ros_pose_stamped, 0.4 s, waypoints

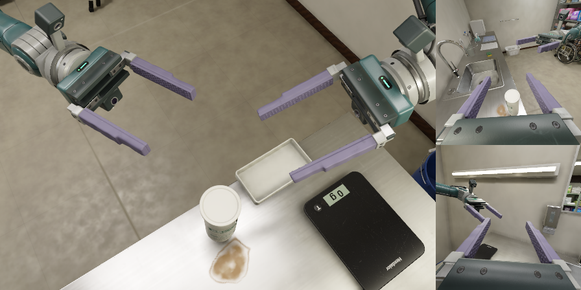R 392 205 399, 36 92 12, 93 -36 0, 80. L 383 351 378, 52 -78 -34, -83 -55 0, 80. Camera 576 310 736, -43 -9 -90, -21 98 0
right_pose: {position: {x: 0.3924, y: 0.2047, z: 0.3989}, orientation: {x: -0.546, y: -0.374, z: -0.620, w: 0.422}}
right_gripper: {position: 0.0800}
left_pose: {position: {x: 0.3829, y: 0.3508, z: 0.3777}, orientation: {x: 0.721, y: -0.387, z: 0.507, w: 0.270}}
left_gripper: {position: 0.0800}

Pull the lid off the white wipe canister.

right_pose: {position: {x: 0.3920, y: 0.2049, z: 0.3016}, orientation: {x: -0.546, y: -0.374, z: -0.619, w: 0.422}}
left_pose: {position: {x: 0.3831, y: 0.3511, z: 0.2803}, orientation: {x: 0.721, y: -0.386, z: 0.508, w: 0.269}}
